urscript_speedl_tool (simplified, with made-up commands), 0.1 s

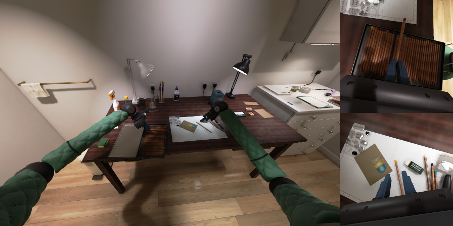R 275 618 696, -31 86 39, 79 1 62, 28. L -158 617 590, 52 86 -2, -3 0 -100, 6. Camera 699, 0 62 78, 100 0 0

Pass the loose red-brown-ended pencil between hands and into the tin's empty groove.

right: speedl(in_tool([-0.004, 0.003, -0.002, 0.00, 0.00, 0.00]), a=5)
right: rq_move(189)
left: speedl(in_tool([-0.058, -0.031, 0.044, -0.01, -0.07, 0.00]), a=5)
left: rq_move(255)
